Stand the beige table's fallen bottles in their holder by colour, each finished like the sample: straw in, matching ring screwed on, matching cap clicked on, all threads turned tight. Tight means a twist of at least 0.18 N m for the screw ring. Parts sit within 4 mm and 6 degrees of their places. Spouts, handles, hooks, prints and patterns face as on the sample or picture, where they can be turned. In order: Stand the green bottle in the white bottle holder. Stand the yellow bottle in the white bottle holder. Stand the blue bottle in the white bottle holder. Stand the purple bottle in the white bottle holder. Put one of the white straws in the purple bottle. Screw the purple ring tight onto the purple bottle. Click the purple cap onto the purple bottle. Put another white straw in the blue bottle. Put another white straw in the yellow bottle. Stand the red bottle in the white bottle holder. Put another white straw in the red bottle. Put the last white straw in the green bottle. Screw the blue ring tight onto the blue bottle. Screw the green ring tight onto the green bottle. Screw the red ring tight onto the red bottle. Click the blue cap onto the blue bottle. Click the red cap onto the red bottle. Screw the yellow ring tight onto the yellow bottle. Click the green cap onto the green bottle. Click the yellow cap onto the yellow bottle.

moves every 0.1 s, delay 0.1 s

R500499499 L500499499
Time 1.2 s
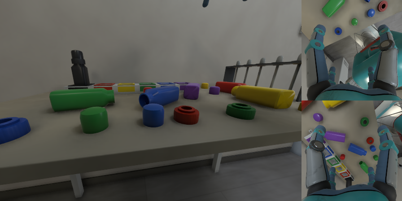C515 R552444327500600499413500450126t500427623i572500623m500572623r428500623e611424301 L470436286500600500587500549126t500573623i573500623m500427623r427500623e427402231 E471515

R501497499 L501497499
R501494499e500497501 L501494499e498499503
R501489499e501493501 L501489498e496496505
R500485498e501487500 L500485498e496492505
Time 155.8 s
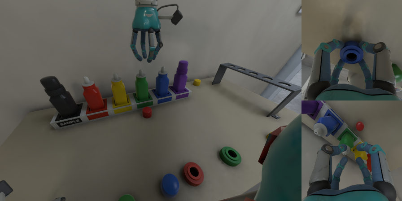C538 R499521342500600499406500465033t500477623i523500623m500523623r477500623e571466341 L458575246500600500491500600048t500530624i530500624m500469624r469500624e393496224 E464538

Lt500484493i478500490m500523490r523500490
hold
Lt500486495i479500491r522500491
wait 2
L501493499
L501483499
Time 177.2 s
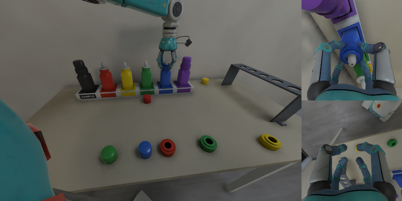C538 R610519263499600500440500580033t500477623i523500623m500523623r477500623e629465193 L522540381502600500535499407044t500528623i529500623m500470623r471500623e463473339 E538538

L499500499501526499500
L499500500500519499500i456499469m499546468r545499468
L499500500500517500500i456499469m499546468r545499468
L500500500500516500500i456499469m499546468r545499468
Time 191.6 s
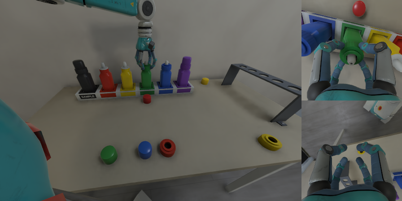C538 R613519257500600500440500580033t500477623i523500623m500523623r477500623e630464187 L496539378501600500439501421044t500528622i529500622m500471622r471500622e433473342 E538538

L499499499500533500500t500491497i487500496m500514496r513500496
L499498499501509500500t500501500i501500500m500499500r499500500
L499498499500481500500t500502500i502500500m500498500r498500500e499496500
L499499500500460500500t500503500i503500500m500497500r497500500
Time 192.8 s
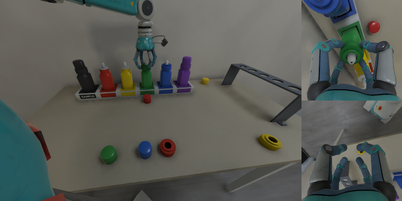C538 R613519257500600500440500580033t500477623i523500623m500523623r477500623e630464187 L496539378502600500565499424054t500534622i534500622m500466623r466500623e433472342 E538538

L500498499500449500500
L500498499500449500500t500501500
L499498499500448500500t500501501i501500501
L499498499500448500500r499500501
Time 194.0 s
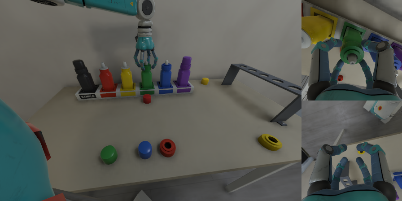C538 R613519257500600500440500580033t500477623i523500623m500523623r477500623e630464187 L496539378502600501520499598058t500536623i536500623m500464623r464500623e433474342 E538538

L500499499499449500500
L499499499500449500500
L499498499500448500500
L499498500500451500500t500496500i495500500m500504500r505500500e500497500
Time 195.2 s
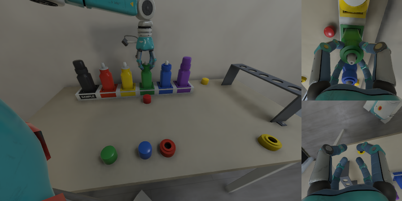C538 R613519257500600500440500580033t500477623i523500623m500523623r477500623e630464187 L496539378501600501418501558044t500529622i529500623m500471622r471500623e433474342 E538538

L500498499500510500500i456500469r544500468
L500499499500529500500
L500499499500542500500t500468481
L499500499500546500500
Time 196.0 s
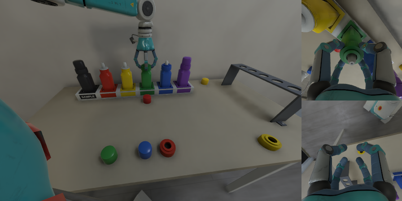C538 R613519257500600500440500580033t500477623i523500623m500523623r477500623e630464187 L496539378501600501512499599044t500529622i529500622m500471622r471500622e433474342 E538538

L499500499500547500500
L499500500500546500500
L499501500500546500500
L499500499500547500500
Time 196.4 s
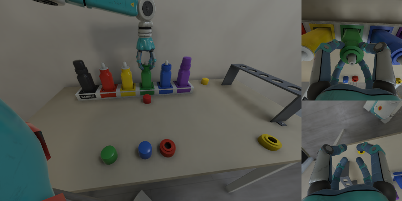C538 R613519257500600500440500580033t500477623i523500623m500523623r477500623e630464187 L496539378501600500566499575044t500529622i529500622m500471622r471500622e433474342 E538538

L499500499500547500500
L499500500500547500500
L499500500501547500500
L499501499501547500500
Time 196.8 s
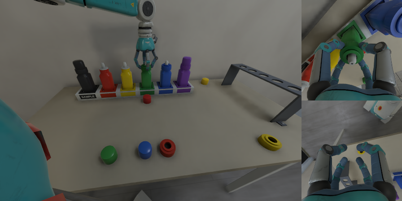C538 R613519257500600500440500580033t500477623i523500623m500523623r477500623e630464187 L496539378501600500599499514044t500529622i529500622m500471622r471500622e433473342 E538538

L499500500500546500500
L499500500500546500500
L499500500500547500500
L499500499500547500500
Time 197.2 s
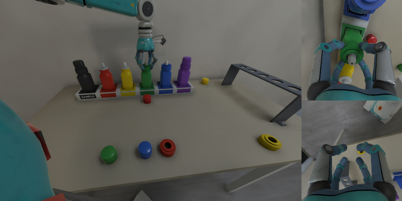C538 R613519257500600500440500580033t500477623i523500623m500523623r477500623e630464187 L496540378501600501585499447044t500529622i529500622m500471622r471500622e433473342 E538538

L499500499500547500500
L499500500500547500500
L499500500500547500500i456499469r544499469
L499500500500540500500
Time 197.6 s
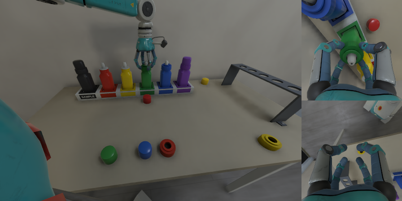C538 R613519257500600500440500580033t500477623i523500623m500523623r477500623e630464187 L496540378501600500522500403044t500529622i529500622m500471622r471500622e433473342 E538538

L499500500501528500500i456499469r544499469
L499500499501520500500i456499469r544499469
L499500499500517500500i456499469r544499469
L499500500500516500500i456499469r544499469
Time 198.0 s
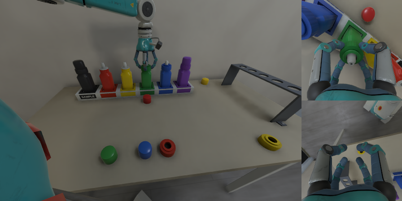C538 R613519257500600500440500580033t500477623i523500623m500523623r477500623e630464187 L496540378501600501490501400044t500529622i529500622m500471622r471500622e433473342 E538538

L500500500500516500500i456499469r544499469
L499500500500517500500i456498469r544498469
L499500500500517500500i456498469r544498469
L499500500500517500500i456498468r544498469
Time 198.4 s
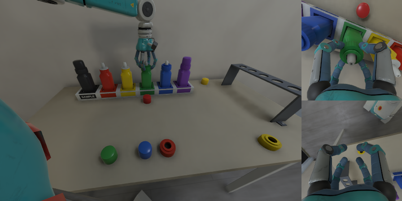C538 R613519257500600500440500580033t500477623i523500623m500523623r477500623e630464187 L496540378502600500466501406044t500529622i529500622m500471622r471500622e433473342 E538538

L499500499500517500500i456498468r544498469
L499499500500500500500i456498468r544498469
Li456498468r544498469
Li456498468r544498469
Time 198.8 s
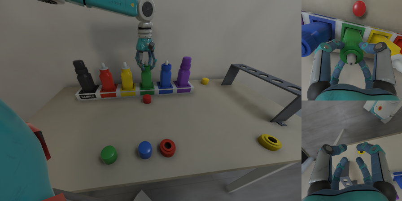C538 R613519257500600500440500580033t500477623i523500623m500523623r477500623e630464187 L496540378501600500457501410044t500529622i529500622m500471622r471500622e433473342 E538538

L500499499i456498469r544498469
Li456498468r544498469
Li456498468r544498469
Lt500469483i458498471m500543470r542498471
Lt500484494i476499490m500525490r524499490
Lt500501500i500500501m500500501r500500501
Lt500502500i501500500m500499500r499500500
Lt500502500i502500500m500498500r498500500
Lt500501499i502500499m500498499r499500499
Li500500499m500500499
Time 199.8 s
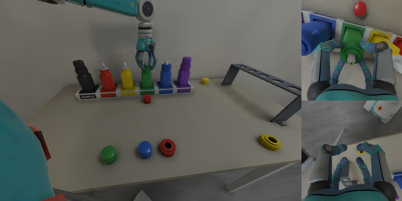C538 R613519257500600500440500580033t500477623i523500623m500523623r477500623e630464187 L496540378501600500457501410049t500532623i531500623m500469623r469500623e434473342 E538538

L499492499t500505500i505500500m500495500r494500500
L499481499t500505501r495500500
L500465500500498500500
L501452499500494500500
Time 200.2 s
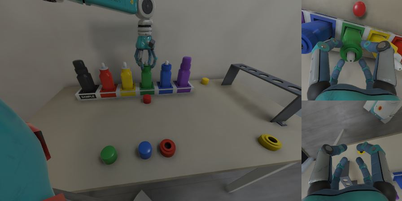C538 R613519257500600500440500580033t500477623i523500623m500523623r477500623e630464187 L496537378501600500457501410056t500535622i535500623m500465623r465500623e433471342 E538538

L501453493500482500500t500503500i503500500m500497500r497500500
L503465482500466500500m500497500
L506485469500456500500
L509504458500453500500
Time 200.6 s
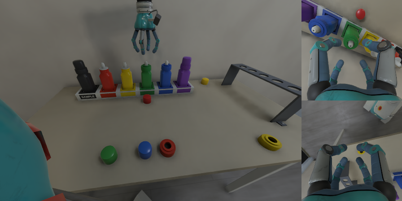C538 R613519257500600500440500580033t500477623i523500623m500523623r477500623e630464187 L497519375501600500484501401063t500538623i538500623m500462623r462500623e431463342 E538538

L510517451499453501500
L511522448499453500500
L512524447500452500500
L512524447500452500500
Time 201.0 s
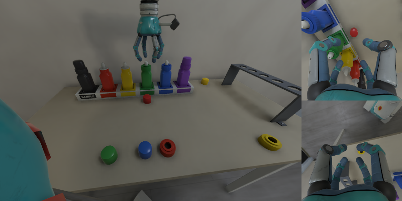C538 R613519257500600500440500580033t500477623i523500623m500523623r477500623e630464187 L502525354501600500551500414065t500539623i539500623m500461623r461500623e429465342 E538538

L512525446500452500500
L511526446500452500500
L511526446500452500500
L512525446500453500500e526525497
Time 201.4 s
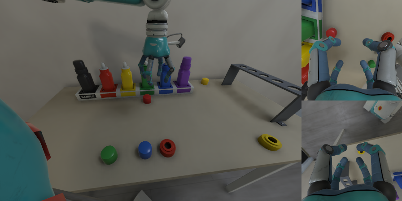C538 R613519257500600500440500580033t500477623i523500623m500523623r477500623e630464187 L507536331501600500595499468065t500539623i539500623m500461623r461500623e435474342 E538538

L512526446500452500500
L512527446501451500500
L511530447500453501500
L510533452500459500500
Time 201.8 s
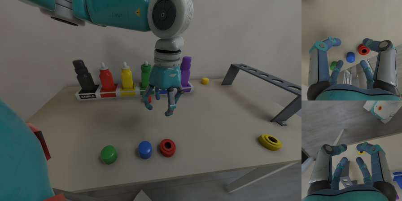C538 R613519257500600500440500580033t500477623i523500623m500523623r477500623e630464187 L512548308501600500593499537065t500539623i539500623m500461623r461500623e447487339 E538538

L508533462501467500500
L504527477501479500500
L501520490500490500500
L500510497
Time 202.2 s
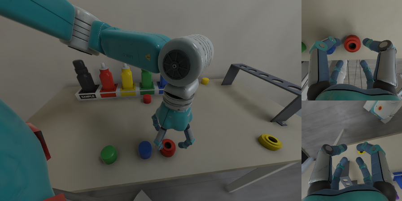C538 R613519257500600500440500580033t500477623i523500623m500523623r477500623e630464187 L516562292500600500565500576065t500539623i539500623m500461623r461500623e456502332 E538538

hold
hold
L499500500
L500509500500499500500
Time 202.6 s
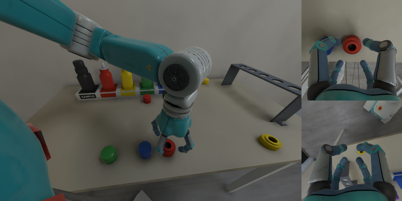C538 R613519257500600500440500580033t500477623i523500623m500523623r477500623e630464187 L516565291500600500563500578065t500539623i539500623m500461623r461500623e455504331 E538538

L500518501
L500521500
L500518500
L499510499
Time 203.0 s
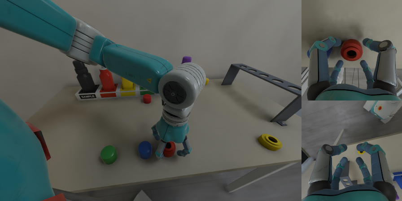C538 R613519257500600500440500580033t500477623i523500623m500523623r477500623e630464187 L516573291500600500562500579065t500539623i539500623m500461623r461500623e455508328 E538538

L499503499
hold
Lt500496500i496500500m500504500r504500500
Lt500489500i488500500m500512500r511500500
Lt500489500r511500500
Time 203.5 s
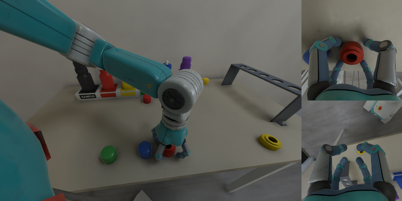C538 R613519257500600500440500580033t500477623i523500623m500523623r477500623e630464187 L516574291500600500562500579064t500539623i538500623m500462623r462500623e455509328 E538538

Lt500494500i495500500m500505500r505500500
Lt500496499i494500498m500506498r506500498
Lt500491497i485500495m500515495r515500495
Lt500485494i477500491m500523491r523500491
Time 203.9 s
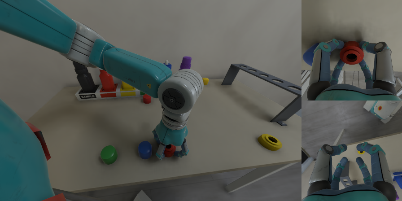C538 R613519257500600500440500580033t500477623i523500623m500523623r477500623e630464187 L516574291500600500562500579048t500530623i530500623m500469623r469500623e455509328 E538538

Li478500491
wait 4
L500499500
hold
hold
hold
